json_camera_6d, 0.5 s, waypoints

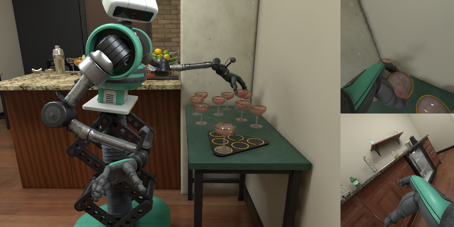R -132 203 686, 29 45 -84, -93 -6 -35, 96, tips 15 -12 123, 21 106 124, 4 106 125, -13 107 122, -28 104 102. L 424 -137 1550, 38 92 -9, -70 22 -68, 82, tips 15 1 124, 24 -96 125, 6 -97 125, -10 -41 57, -22 -41 52. Base. Camera 465, -1 -96 -28
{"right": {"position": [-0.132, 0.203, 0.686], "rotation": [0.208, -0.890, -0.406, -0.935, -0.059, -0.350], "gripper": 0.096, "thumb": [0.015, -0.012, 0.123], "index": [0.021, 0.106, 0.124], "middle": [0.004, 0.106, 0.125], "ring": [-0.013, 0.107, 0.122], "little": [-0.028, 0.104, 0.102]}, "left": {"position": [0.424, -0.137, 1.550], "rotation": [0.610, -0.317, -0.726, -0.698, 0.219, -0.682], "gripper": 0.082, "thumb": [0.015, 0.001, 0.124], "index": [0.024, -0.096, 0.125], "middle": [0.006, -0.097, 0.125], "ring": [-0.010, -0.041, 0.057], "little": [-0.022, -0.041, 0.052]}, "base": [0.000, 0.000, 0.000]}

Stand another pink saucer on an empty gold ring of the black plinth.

{"right": {"position": [-0.132, 0.203, 0.685], "rotation": [0.208, -0.890, -0.406, -0.935, -0.059, -0.351], "gripper": 0.096, "thumb": [0.015, -0.012, 0.123], "index": [0.021, 0.106, 0.124], "middle": [0.004, 0.106, 0.125], "ring": [-0.013, 0.107, 0.122], "little": [-0.028, 0.104, 0.102]}, "left": {"position": [0.416, -0.227, 1.485], "rotation": [0.519, -0.302, -0.799, -0.792, 0.181, -0.583], "gripper": 0.068, "thumb": [0.015, -0.017, 0.124], "index": [0.023, -0.086, 0.126], "middle": [0.006, -0.089, 0.125], "ring": [-0.010, -0.042, 0.056], "little": [-0.021, -0.041, 0.051]}, "base": [0.000, 0.000, 0.000]}
